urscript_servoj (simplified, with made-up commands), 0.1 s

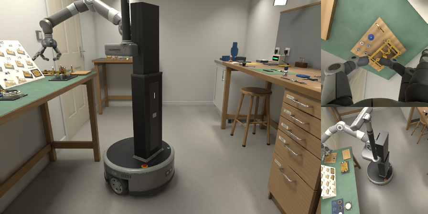R joints 0 56 39 74 -54 71 -42, 685 263 992, 2 4 -100, 42 90 4, 26, tips 0 -26 158, 30 125 157, 0 23 160, -30 123 159. Torso joints 843. Base. Camera -1026 1202 1130, 53 -79 -30, -83 -56 0
servoj([0.0015, 0.9709, 0.6757, 1.2896, -0.9453, 1.2386, -0.7412])
rq_move(211)
set_thumb([0.000, -0.026, 0.158])
set_index([0.030, 0.125, 0.157])
set_middle([0.000, 0.023, 0.160])
set_ring([-0.030, 0.123, 0.159])
set_torso([0.843])
set_base([0.000, 0.000, 0.0000])

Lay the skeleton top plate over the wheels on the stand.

servoj([-0.0797, 1.0823, 0.6390, 1.0687, -0.9601, 1.3149, -0.8068])
set_index([0.030, 0.124, 0.158])
set_ring([-0.030, 0.126, 0.156])
